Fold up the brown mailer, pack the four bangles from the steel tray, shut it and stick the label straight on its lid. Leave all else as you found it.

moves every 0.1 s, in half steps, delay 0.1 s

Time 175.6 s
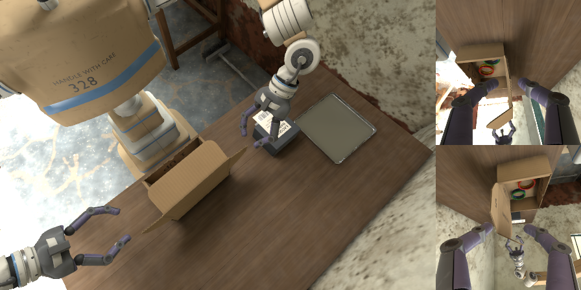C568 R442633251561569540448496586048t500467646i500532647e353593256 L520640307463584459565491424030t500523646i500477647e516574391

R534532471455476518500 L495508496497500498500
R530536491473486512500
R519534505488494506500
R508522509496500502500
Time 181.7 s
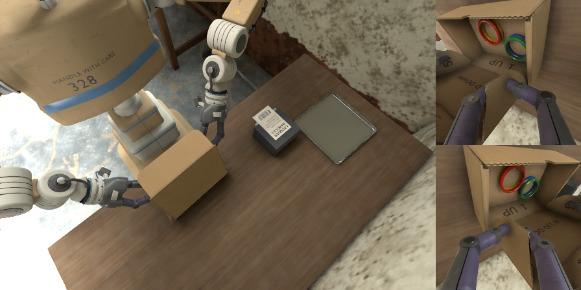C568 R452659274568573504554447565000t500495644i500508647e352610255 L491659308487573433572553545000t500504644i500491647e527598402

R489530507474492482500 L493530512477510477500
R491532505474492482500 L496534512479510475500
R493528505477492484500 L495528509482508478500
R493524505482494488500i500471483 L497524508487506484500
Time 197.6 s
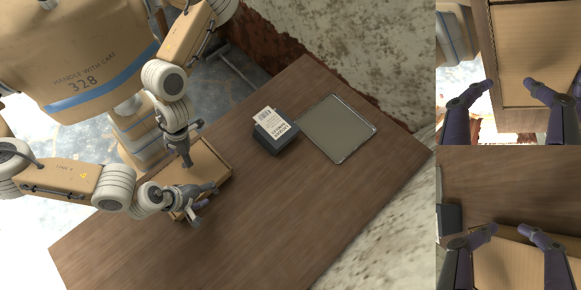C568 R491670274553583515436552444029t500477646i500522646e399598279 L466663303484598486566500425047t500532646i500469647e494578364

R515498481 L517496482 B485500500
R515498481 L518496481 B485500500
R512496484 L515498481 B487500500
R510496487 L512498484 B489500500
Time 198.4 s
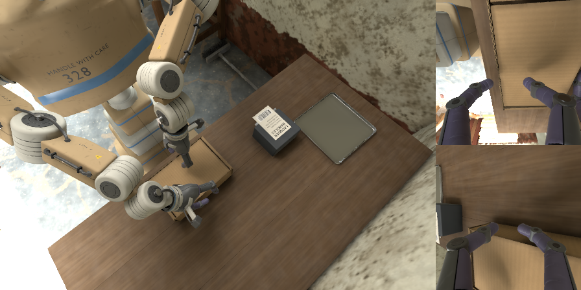C568 R491670274553583515435551443029t500477646i500522646e403607299 L466663303484598486566500425047t500532646i500469647e485580368

hold
R498486503 L510486510t500497500i500505499
R499470502 L527474521498500499500t500494500
R492452497502506501500e496474492 L559470545491500498500t500491498i500514496
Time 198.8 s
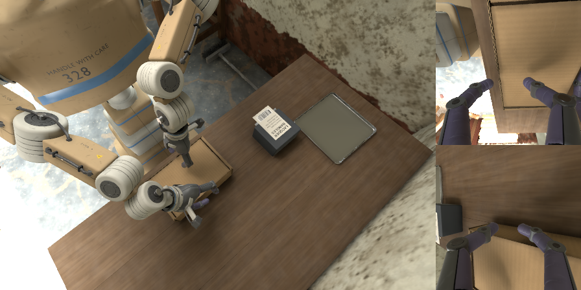C568 R491669274553583515436551443029t500477646i500522646e404607299 L467662304484598486566500425043t500530646i500471647e487578370

R479446488504514501500 L587476567483502496500t500496500i500504500
R452454477510528503500 L609490585473502492500t500496501i500503501
R428466471516538505500 L616506592466504488500i500501502
R414470467519542508500 L619514595463504488500t500494498i500509498e595528660
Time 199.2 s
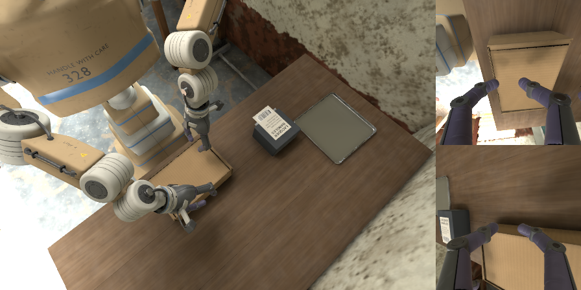C568 R488661271554583513430553452029t500477646i500522646e399597293 L483658315487596475565489425030t500524646i500477646e502576386

R411474470519542508500e426480436 L614516594462504487500t500481493i500527489e573542668
R413476469519544508500 L608518596457504481500t500494498i500508497e553560680
R414482470521542509500 L593520595452506474500t500505502i500492503e531590691
R420482482528536510500 L569520586445506466500e504614690
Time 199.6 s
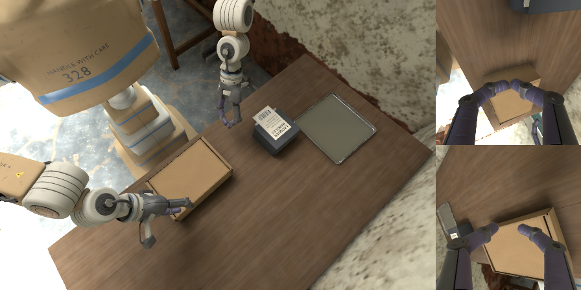C568 R469655262553584506416554487029t500477646i500522646e377590275 L510662335497584445559457431003t500512643i500493641e520589431

R430484495532528511500 L546520577443506459500
R453488511532516508500 L529518569442506457500
R474494520526504506500 L524518566442506457500
R489498517516498502500 L530522562442504457500
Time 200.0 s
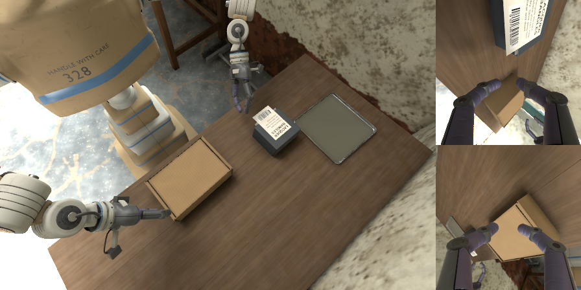C568 R458652262551585513414549511029t500477646i500522646e370590272 L519666348510559420543425450023t500520645i500481646e515606457

R495498509 L536526554445504456500e491534508
Re507502501 L538532530459504465500e516538467
L531534499476502478500
L518526487487502490500
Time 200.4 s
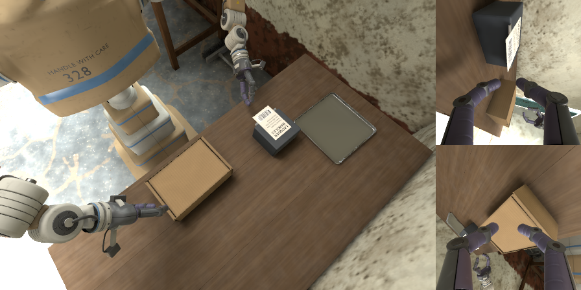C568 R457652264550585519413548514029t500477646i500522646e371590272 L527670357519523405516403480023t500520646i500480646e512616462

hold
hold
L494498501
hold
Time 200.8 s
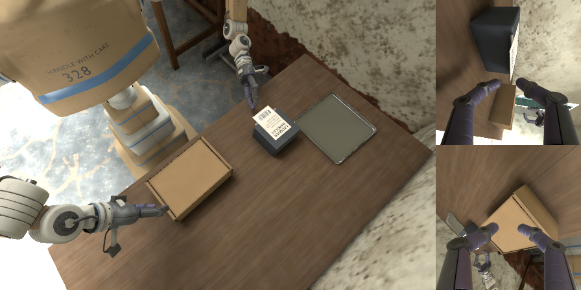C568 R457652264549585519413548514029t500477646i500522646e370590272 L529673356519519404513402484023t500520646i500480646e513618460

hold
R497498500 L497498498
R496498499 L495498496
hold
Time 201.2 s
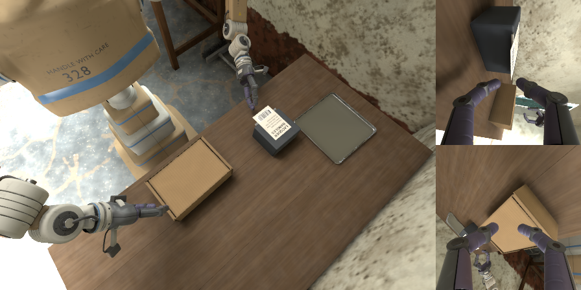C568 R457652264549585519413548514029t500477646i500522646e371590272 L529674356519519404513402484023t500520646i500480646e513618459

hold
hold
L516498477t500496500i500504500
L535498456
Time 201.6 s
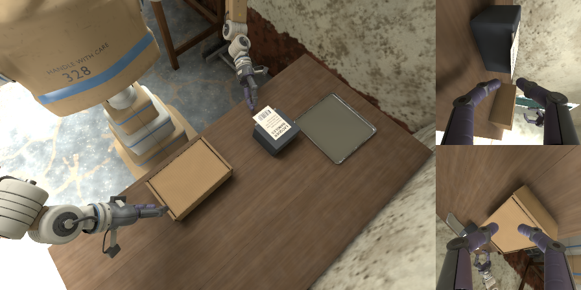C568 R457652264549585519413548514029t500477646i500522646e371590272 L529674355519519404514402484023t500520646i500480646e513618459

R497500500 L536498455t500496500i500504500
L525496469t500496500i500504500
L508496486t500496500i500504500
Lt500496500i500504500
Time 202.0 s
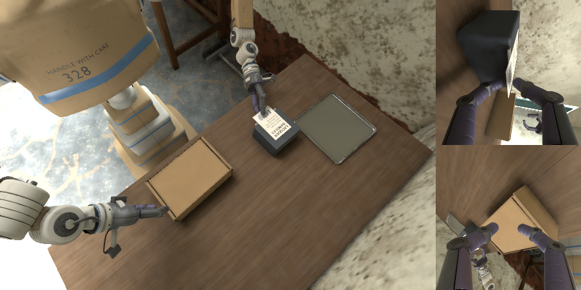C568 R457652264549585519413548514029t500477646i500522646e371591272 L536674347519519404513402484011t500514646i500486646e516620453

Lt500496500i500504500
Lt500496500i500504500
Lt500496500i500504500
Lt500496500i500505500
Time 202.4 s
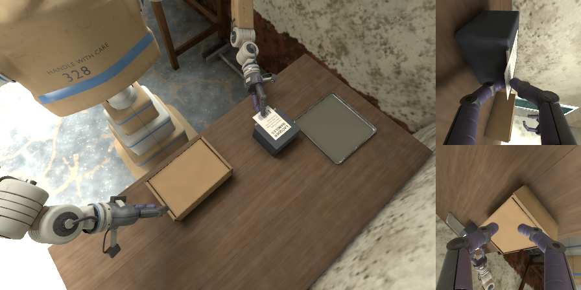C568 R457652264549585519413548514029t500477646i500522646e371591272 L536674347519519404513402484002t500509646i500490646e516620453

Lt500498500i500505500
Lt500500499i500501500
L496490502t500495498i500507497
L493480505t500490496i500513493
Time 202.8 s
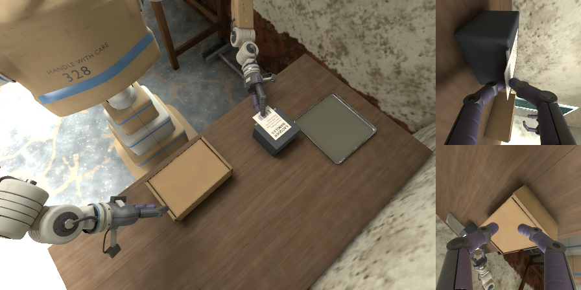C568 R457652264549585519413548514029t500477646i500522646e371591272 L535674347519519404513402484000t500508646i500493647e516620453

L490466510t500487494i500517490
L486456514t500489494
L482450519t500488494i500518491
L478448521t500489495
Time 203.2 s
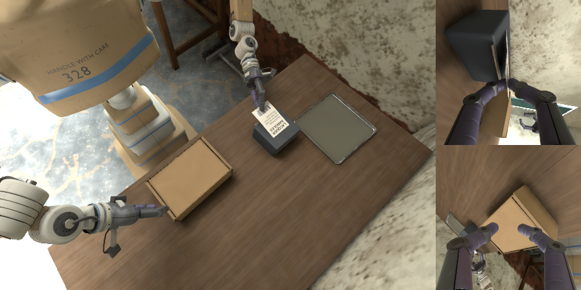C568 R457652264549585519413548514029t500477646i500522646e370591272 L533666350520519404513402484000t500506645i500494646e514616459

L473446524
L465444521
L451452484502500501500
L438462443503498502500
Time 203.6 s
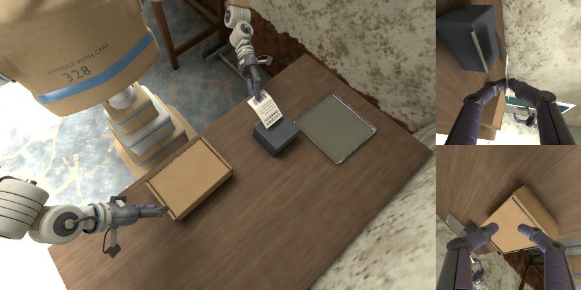C568 R457652264549585519413548514029t500477646i500522646e371591272 L527656352520519404514402483000t500506645i500494646e510612467

L433476408505498504500
L436488395505498504500e551520395
L435492389503498505500
L432492387505498504500
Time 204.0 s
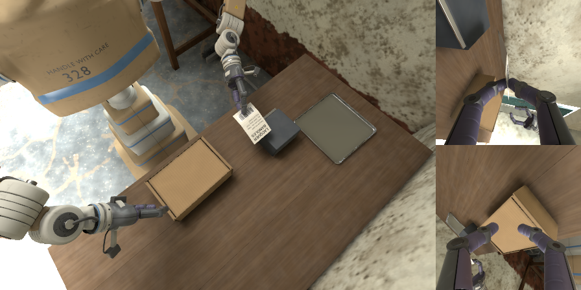C568 R457652264549585519413547514029t500477646i500522646e371591272 L515653334520522405517403481000t500506645i500494646e516615454

L426492395506498505500
L416494403506498505500
L407494415505498504500e499512366
L395496424505500504500e486514366
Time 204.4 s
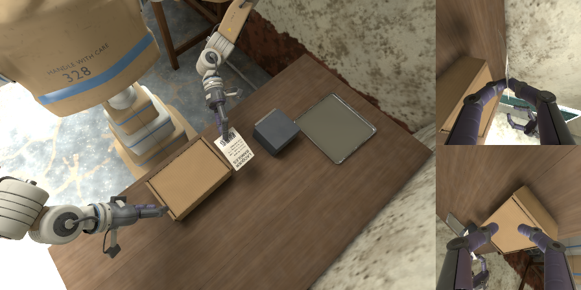C568 R457652264549585519413548514029t500477646i500522646e371591272 L500653313521527406520405477000t500506645i500494646e521619427

L393498432505500504500e474514372
L395502439e464518382
L405514455502500501500e459520398
L422526476502500501500e458518418
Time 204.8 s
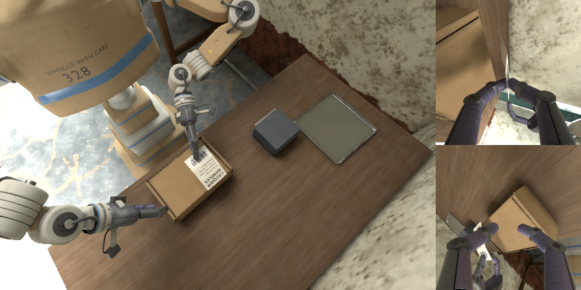C568 R457652263549585519413548514029t500477646i500522646e370591272 L477654299520530407523406475000t500506645i500494646e514623396

L441528491e463510434
L458522498e470502451
L479512501
L491504505
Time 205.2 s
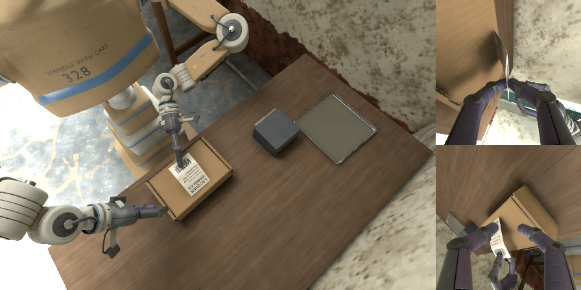C568 R457652264550585519413548514029t500477646i500522646e370591272 L468658297520530407523406474000t500506645i500494646e508623385

hold
hold
R507500511 L494502508
R518502519 L490508513502500501500
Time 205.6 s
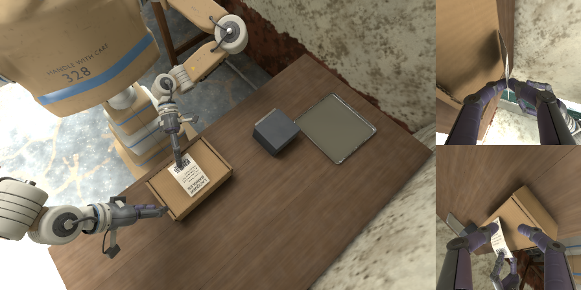C568 R457652264550585519413548514029t500477646i500522646e370591272 L468659297520530407523406474000t500506645i500494646e508623385

R530506529 L488514511506500505500
R538508536 L488520508511500512500
R538508536500500500500 L488516506513500516500
R533506529 L493510505516502515500
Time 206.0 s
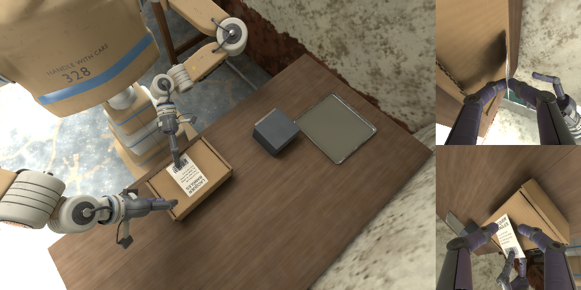C568 R465654270549585520413547514029t500477646i500522646e377592275 L466662298518538409529410468000t500506645i500494646e508632391

R528506525 L501508506517502514500
R526506526 L506508505518500512500
R526506526 L506506502519500515500
R526506526 L507508501520498516500
